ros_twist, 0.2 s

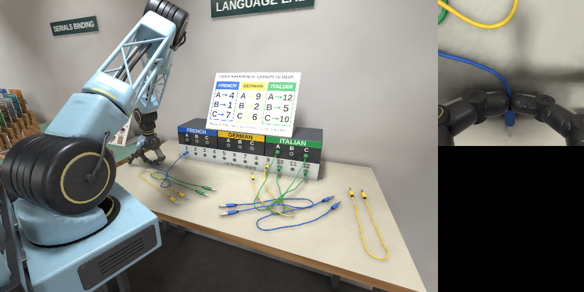R 498 524 8, 6 16 -99, -48 87 11, 1, tips 0 -14 158, 30 114 165, 0 10 159, -30 115 165. Base. Camera 5 -466 501, 66 66 -36, 70 -72 -2

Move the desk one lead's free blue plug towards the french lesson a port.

twist: {linear: {x: 0.000, y: 0.001, z: 0.003}, angular: {x: 0.00, y: 0.00, z: 0.00}}
gripper: {position: 0.011}
thumb: {thumb_x: 0.000, thumb_y: -0.035, thumb_z: 0.010}
index: {index_x: 0.000, index_y: 0.040, index_z: -0.031}
middle: {middle_x: 0.000, middle_y: 0.046, middle_z: 0.010}
ring: {ring_x: 0.000, ring_y: 0.040, ring_z: -0.030}
cmd_vel: {linear: {x: 0.000, y: 0.000}, angular: {z: 0.00}}
